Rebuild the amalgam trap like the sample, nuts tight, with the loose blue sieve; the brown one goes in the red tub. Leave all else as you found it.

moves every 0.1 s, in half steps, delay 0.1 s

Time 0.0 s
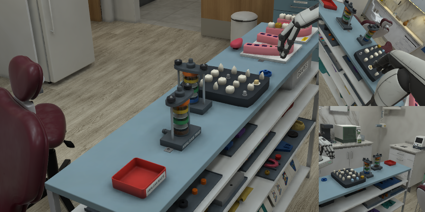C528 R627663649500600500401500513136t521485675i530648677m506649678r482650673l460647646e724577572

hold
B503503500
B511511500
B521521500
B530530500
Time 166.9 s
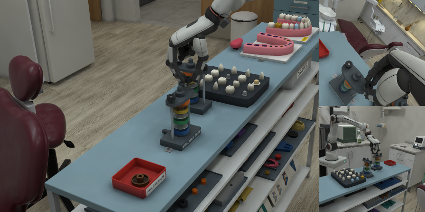C528 R519654589500600500402500521017t521546676i534584678m509586678r485561579l469560572e652575565

R502514502
R502516500
R502514498
R502510498
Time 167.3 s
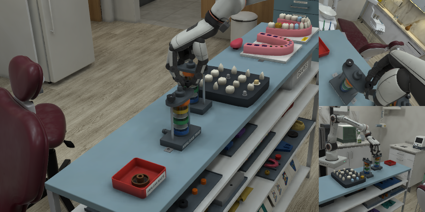C528 R519657589500600500402500521017t521546676i534584678m509586678r485561579l469560572e651575565

R502504500
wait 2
Rt501507498i499497499m500497498
R502496500t500502500i500499500m500499500
Rt500499500i500501500m500501500
R502498500t500499500i500501500m500501500
Rt500498500i500502500m500502500
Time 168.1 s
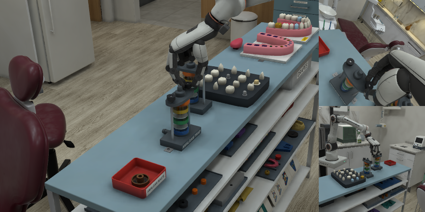C528 R519658589500600500402500521021t521544677i534586678m509587678r485561579l469560572e651575565

R504496501t500498500i500503500m500503500
R512480500t500494500i500507500m500507500r500499502l500499502
R520460500500498500500t500489500i500512500m500511500
R538438502500494500500t500485500i500516500m500514500r500497509l501497507
R556432503500492500500t501487500i500515500m500513500r500498506l502496506
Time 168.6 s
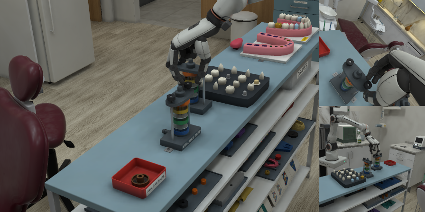C528 R522653589500600500402500520039t521536677i534595678m509596678r486560581l468559574e656574564

R567450503500490500500i500509500r501496506l501498507
R567480503498490498500r501498505l501499505
R544530503t500499500l500501504
R516568501500498498500r500500503l501500503
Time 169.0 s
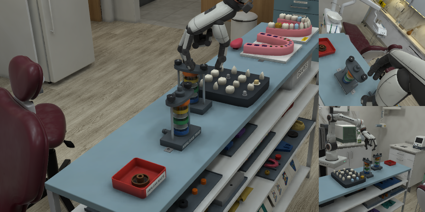C528 R535645590499600500401499513060t522526677i534607678m509607678r487556590l469555582e667573561

R502572500r499501502
R502550500r499501502
R504524501
Rr500501501
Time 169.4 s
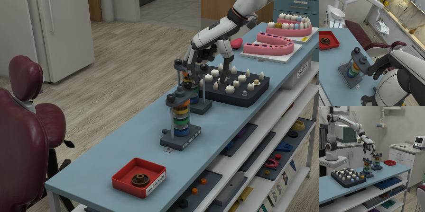C528 R536658590501600500401501513060t521525677i534607678m509607678r486556593l470556584e666573562

hold
hold
Rm496490500
Rm495489503
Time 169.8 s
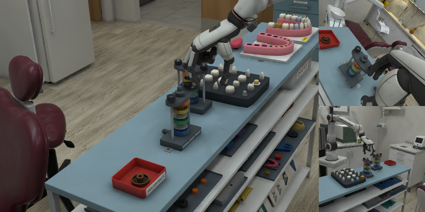C528 R536658590501600500401500513059t521525677i534607678m508605678r486557593l470556584e666573562

Rm498478492
Rm501478491
Rm502479490
Rm501481488
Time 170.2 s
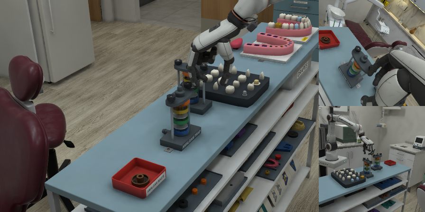C528 R536658590501600500401500513047t521525677i534607678m506581671r486557593l470556584e666573562

Rm500482487
Rm500483486
Rm500484485
Rm498486485
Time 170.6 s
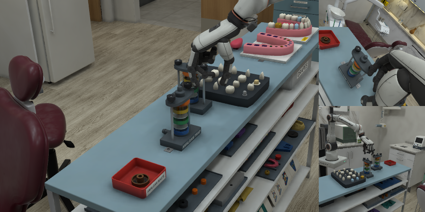C528 R536658590501600500401500513036t521526677i534607678m507558655r486557593l470556584e666573562

Rm501487484
Rm501488483
R496500497m502490484
R479500484m501495487
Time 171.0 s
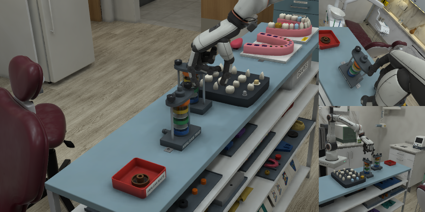C528 R536658590500600500401500513027t521526677i534607678m507541634r486557593l470556584e666573562

R458500475m500499490
R451500490i500502500m500501493
R454502515m500501493
R473502542m500502493
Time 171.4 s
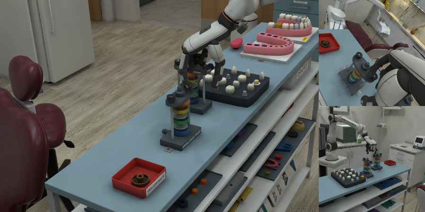C528 R526659587501600500401501512025t521525677i535604678m508539619r486557593l470556584e657574564

R499500555m500502493
R530498543m500503494
R549498518m500503494
R549498487m500503494
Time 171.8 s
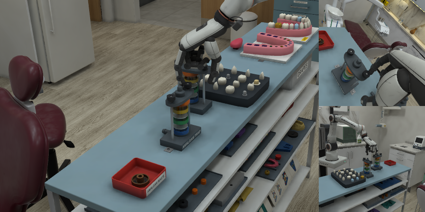C528 R528659595500600500401500513031t521525677i534615679m508541611r486557593l470556584e657574565

R537500460m500503494
R504500448m500503494
R474502448m500504494
R455502479m500504495
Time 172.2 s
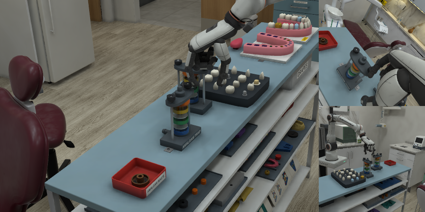C528 R531658587500600500401500514026t521525677i533599677m508546602r486557593l470555584e662574563

R453504513m500504495
R473502542m500504495
R501500555m500504495
R530498543m500505495
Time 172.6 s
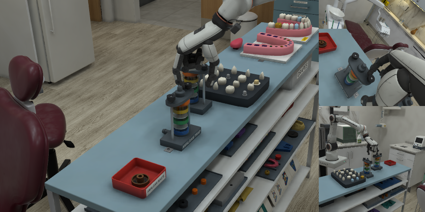C528 R525659592501600500401501512035t521526677i535612679m508552596r486557593l470556584e655575565

R547498518m500505496
R549498487m500504497
R538500461
R504500448
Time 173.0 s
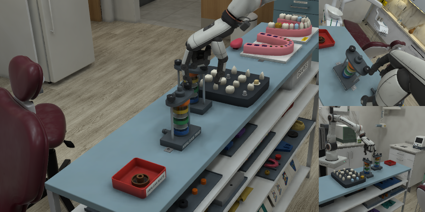C528 R533659594500600501401500514038t521526677i531613678m508557591r486557593l470555584e661574564

R474502448
R453502480
R454502515
R476502540
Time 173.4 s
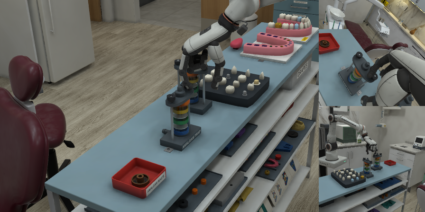C528 R527659586501600501401500513033t521525677i534602678m508557591r486557593l470555584e660574563

R502500553
R528500542
R547498520
R549498487
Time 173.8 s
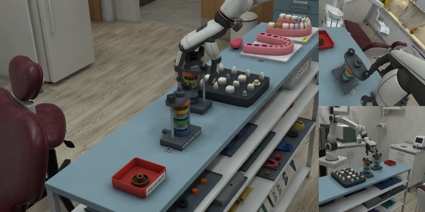C528 R529659595500600500401500513040t521526677i534616679m508557591r486557593l470555584e659574564

R538500461
R506500450
R474502448
R454502476
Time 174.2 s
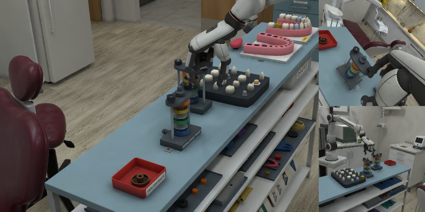C528 R531659587500600500401500514031t521526677i532599677m508557591r486557593l470555584e662574563

R453504511
R473500542
R495498554
R507498538
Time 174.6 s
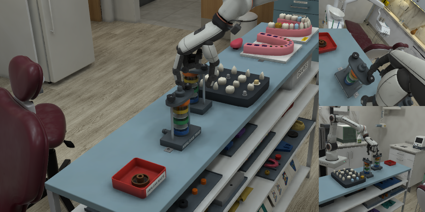C528 R525659592501600500401501512037t521526677i535611679m508557591r486557593l470555584e655575565

hold
hold
R504498501
R508498502
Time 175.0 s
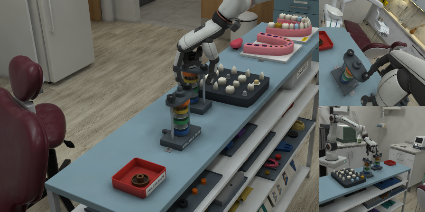C528 R525659594501600500401500513037t521526677i534610678m508557591r486557593l470555584e655575565

R524498505
R540498506
R545498491
R539500469
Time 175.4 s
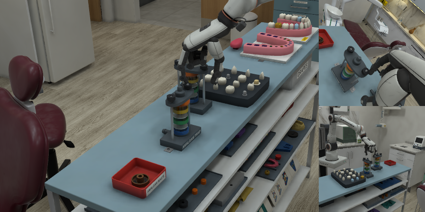C528 R531659595500600501401500513038t521526677i532612679m508557591r486557593l470555584e661574564

R516500452
R488500447
R464500466
R453502489
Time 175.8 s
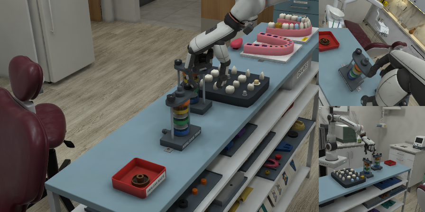C528 R532659587500600501401500513033t521526677i533601677m508557591r486557593l470555584e664574562

R465496499
R484490499
R499476496
R508468491
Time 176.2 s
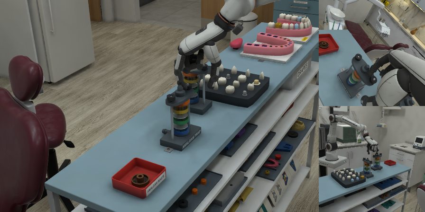C528 R526657585501600500401501513035t521526677i534607678m508557591r486557593l470555584e658574563

R521474478
R532490464
R522504460
R502510460
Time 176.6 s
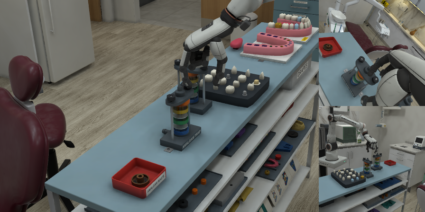C528 R530654580500600500401500513035t521526677i534607678m508557591r486557593l470555584e663574562

R480516457
R466516458
R466512467
R474508478
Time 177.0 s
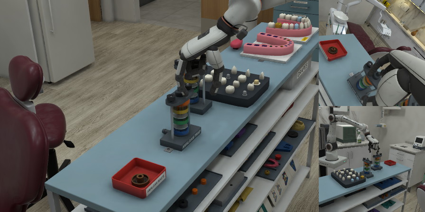C528 R525658571501600501401501513035t521526677i534607678m508557591r486557593l470555584e660574562

R487504491
R498500500
R502498500
hold
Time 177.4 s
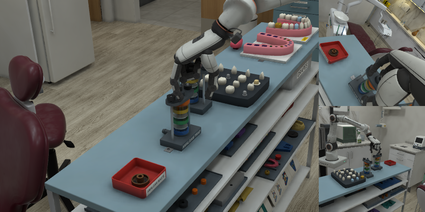C528 R522659569501600500401501513035t521526677i534607678m508557591r486557593l470555584e656574562

R498498498
R478498485
R458498475
R451502490
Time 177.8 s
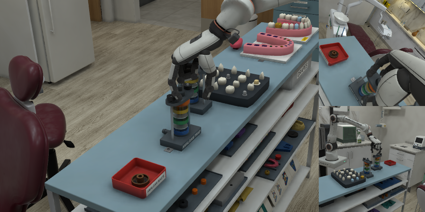C528 R519658566500600500401500513033t521526677i533602678m508557591r486557593l470555584e655575562

R454502515
R476502540
R502500553
R530498543
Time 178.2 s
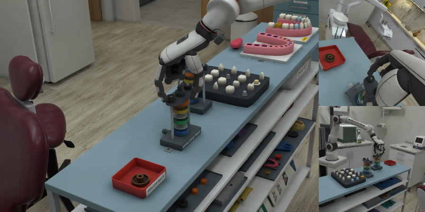C528 R511659571501600500401501512038t521526677i535612679m508557591r486557593l470555584e646577563

R549498520
R549498487
R537500460
R504500450
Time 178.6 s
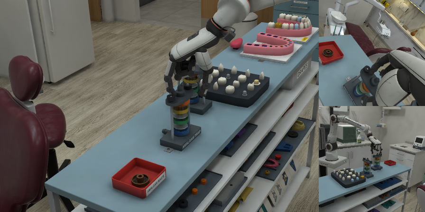C528 R519659573500600501401500514038t521526677i531612678m508557591r486557593l470555584e653575563

R474500448
R455502481
R454504515
R473502542
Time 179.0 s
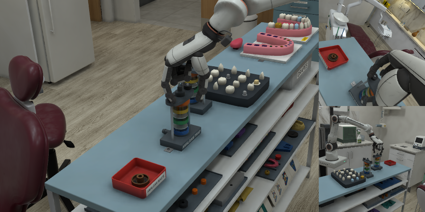C528 R513659565501600500401501512034t521526677i535604678m508557591r486557593l470555584e647576562

R502500553
R530498543
R549498520
R549498487
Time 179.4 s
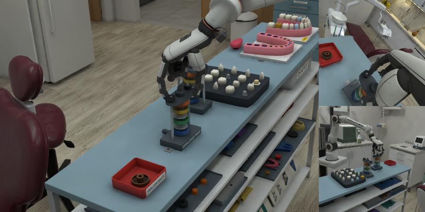C528 R516659574500600500401500513039t521526677i533615679m508557591r486557593l470555584e650576563

R537500460
R504500448
R474502446
R454502476
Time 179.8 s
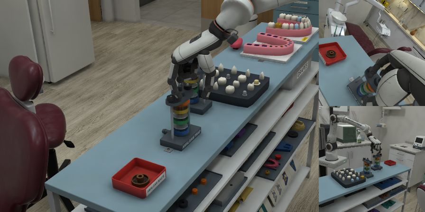C528 R519659567500600500401500514032t521526677i532600677m508557591r486557593l470555584e654575562

R454504513
R473502542
R499500555
R530498543
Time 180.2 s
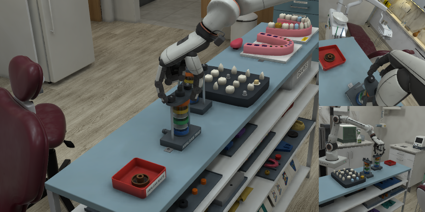C528 R511659571501600500401501512037t521526677i535611679m508557591r486557593l470555584e646577563

R549498520
R549498487
R538500463
R504500450
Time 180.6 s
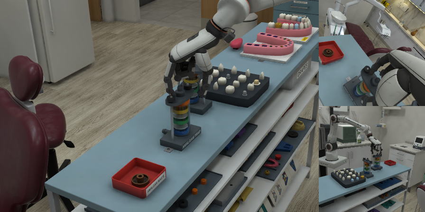C528 R520659572500600501401499515038t521526677i529613678m508557591r486557593l470555584e654575562

R474500446
R455500473
R455504511
R473502542
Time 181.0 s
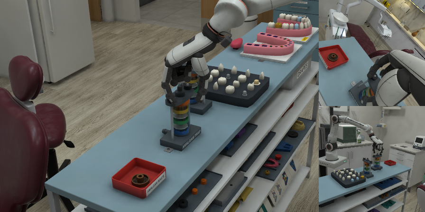C528 R513659565501600501401501513033t521526677i534603678m508557591r486557593l470555584e647576562

R495500554
R509498538
R509498516
hold
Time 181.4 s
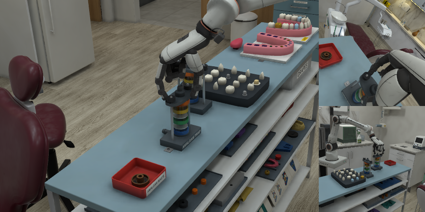C528 R512660573501600500401501512037t521526677i534610678m508557591r486557593l470555584e646577563

hold
R519498506
R535498509
R543498498
